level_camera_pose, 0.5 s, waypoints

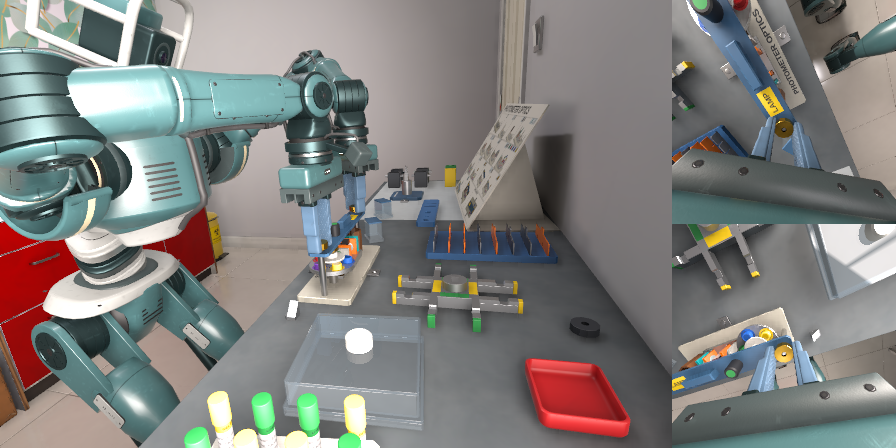R -41 189 546, 0 100 0, -42 0 -91, 24. L 24 189 753, 0 100 0, -51 0 86, 24. Base. Camera 290, -2 29 96, 100 8 0
R490547387500600500458500409024 L506547438500600500449500586024 B500500500

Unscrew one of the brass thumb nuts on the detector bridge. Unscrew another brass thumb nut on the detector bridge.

R490547387500600500535500406039 L506547438499600500403499525039 B499500500
